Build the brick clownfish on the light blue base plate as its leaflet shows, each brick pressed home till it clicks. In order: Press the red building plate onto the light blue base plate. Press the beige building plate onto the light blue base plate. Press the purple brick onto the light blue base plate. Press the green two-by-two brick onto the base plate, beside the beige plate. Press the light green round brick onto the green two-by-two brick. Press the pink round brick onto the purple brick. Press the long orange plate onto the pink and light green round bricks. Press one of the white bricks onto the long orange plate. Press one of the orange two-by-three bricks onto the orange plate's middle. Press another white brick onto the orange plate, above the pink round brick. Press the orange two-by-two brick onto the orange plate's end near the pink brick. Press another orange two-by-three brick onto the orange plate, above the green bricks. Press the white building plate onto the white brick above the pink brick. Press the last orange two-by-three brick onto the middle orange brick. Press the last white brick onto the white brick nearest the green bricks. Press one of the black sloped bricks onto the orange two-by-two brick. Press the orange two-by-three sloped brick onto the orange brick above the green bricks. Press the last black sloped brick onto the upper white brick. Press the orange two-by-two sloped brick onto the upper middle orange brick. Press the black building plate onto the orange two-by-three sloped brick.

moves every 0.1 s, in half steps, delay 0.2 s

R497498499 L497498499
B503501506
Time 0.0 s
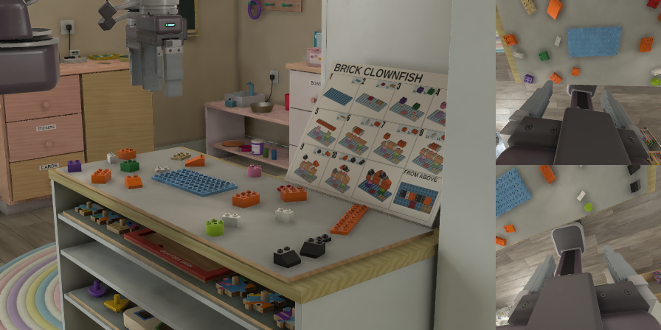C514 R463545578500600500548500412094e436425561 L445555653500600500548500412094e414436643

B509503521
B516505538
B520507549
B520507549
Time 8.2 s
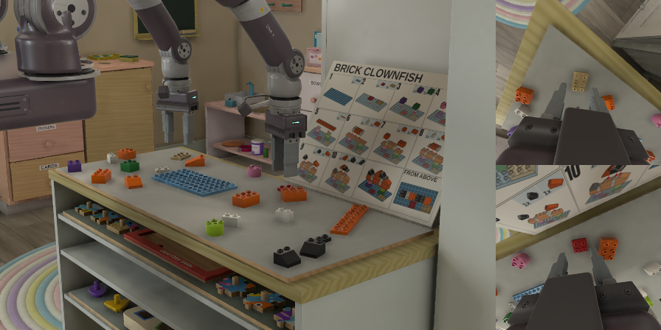C514 R520598640499600500542500409045e481493608 L456599714500600500589500455045e421489684

R501500497 L497498499
R505504496
R505510496
R503514496
R501518497
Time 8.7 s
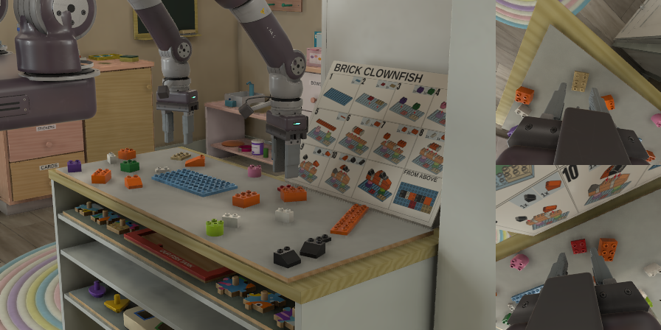C514 R521600639499600500542500409045e482495607 L456599714500600500589500455045e421489684

R499522498
R497520499
R497516499
R499508498
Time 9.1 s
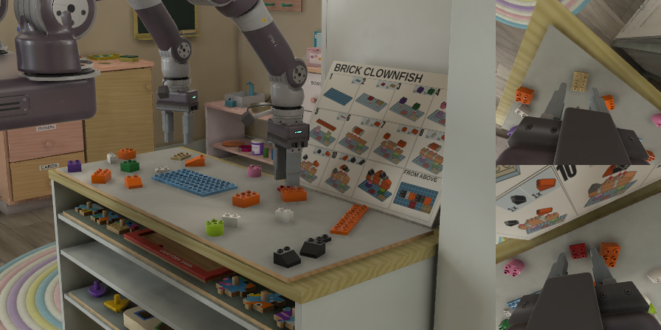C514 R521605639499600500542500409045e482499608 L456599714500600500589500455045e421489684

R499504498
hold
hold
R499498498502500499460
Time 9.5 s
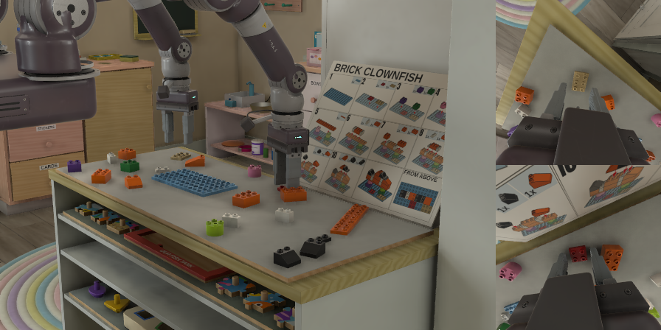C514 R521606639499600500542500409045e482500608 L456599714500600500589500455045e421489684

R497498499500500500460
R497498499500500500463
hold
hold
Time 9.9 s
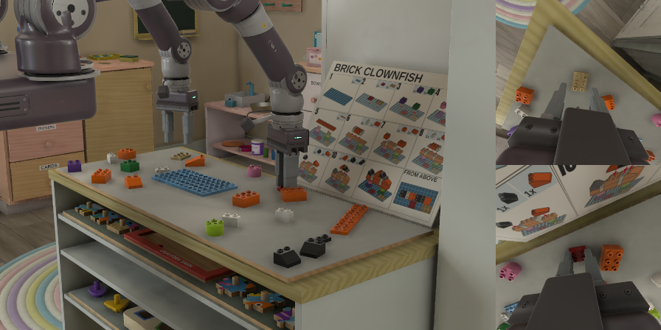C514 R521606639499600500542500409024e482500608 L456599714500600500589500455045e421489684

hold
R485484501500498500500
R466472503500496500500
R438466510500492500500
R411468514500488500500
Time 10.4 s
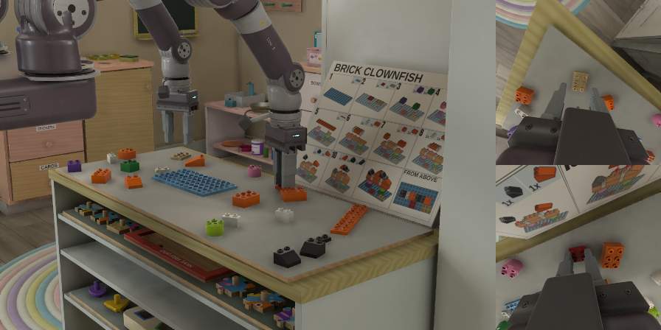C514 R518604640500600500544500410024e481496608 L456599714500600500589500455045e421489684

R387478519500484500500
R371492523498482501500
R365498523499480503500
R366498521501480502500
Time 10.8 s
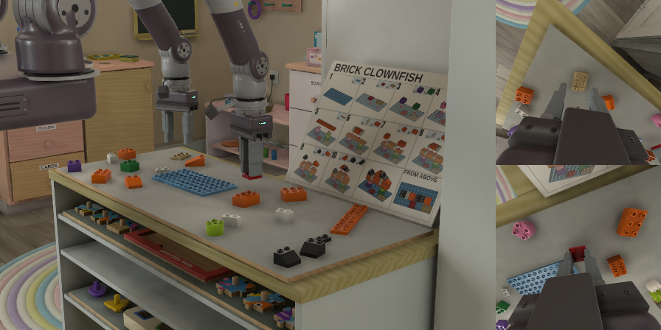C514 R495599644501600500553500415024e469485614 L456599714500600500589500455045e421489684

R378498519501482502500
R395500518499486503500
R426500512499490503500
R453502505501494502500
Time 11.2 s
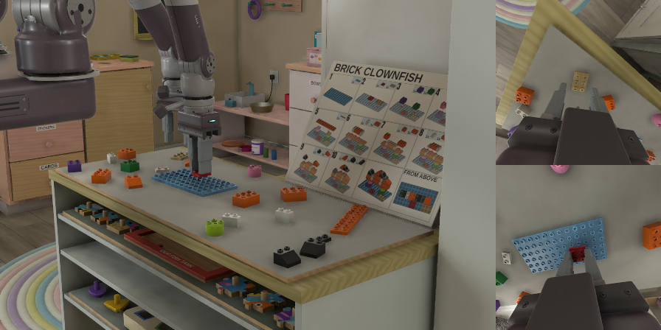C514 R470599649500600500564500423024e454480620 L456599714500600500589500455045e421489684

R477506502
R493512499
hold
hold
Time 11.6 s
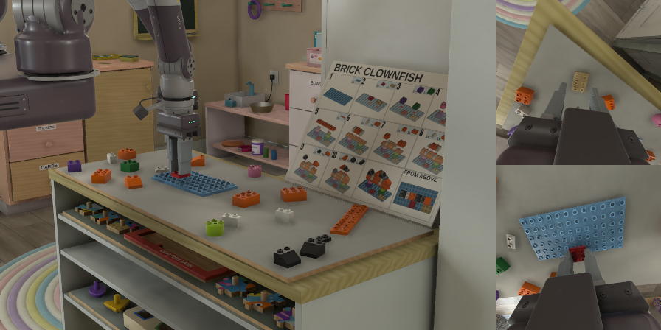C514 R463601650500600500566500425024e450481622 L456599714500600500589500455045e421489684

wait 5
R501498497
hold
hold
hold
R500504500
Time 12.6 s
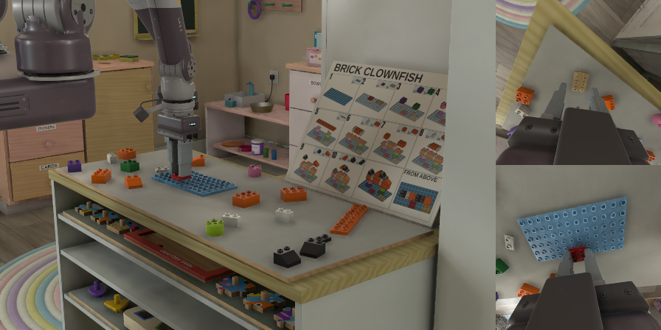C514 R464601650500600500566500425024e451481622 L456599714500600500589500455045e421489684

R501508502
R500508500
R500506500
R501504497
R502504499
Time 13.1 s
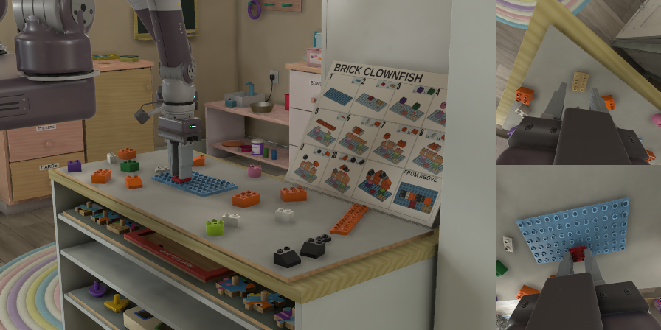C514 R464603650500600500566500425024e451483623 L456599714500600500589500455045e421489684

R499502498
R495500498
R496500495
R499500494
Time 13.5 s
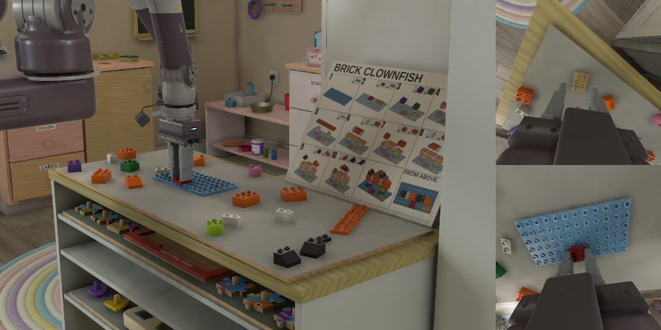C514 R464604650500600500566500425024e451484623 L456599714500600500589500455045e421489684

R502502495
R501504497
R501510497
R501516497
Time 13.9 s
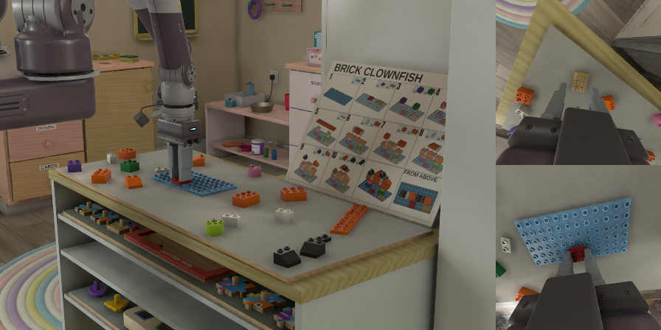C514 R464604650500600500566500425024e451484623 L456599714500600500589500455045e421489684

R501514497
R501512497
hold
hold
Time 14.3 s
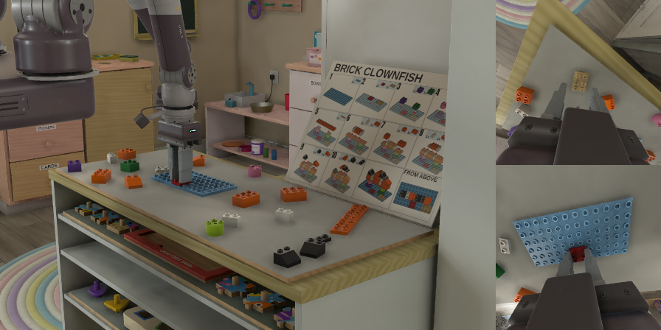C514 R464605650500600500566500425024e451485623 L456599714500600500589500455045e421490684

R501504497 L504504498
R501498497 L504512500
L504520498
R499498498499500498521 L501524497
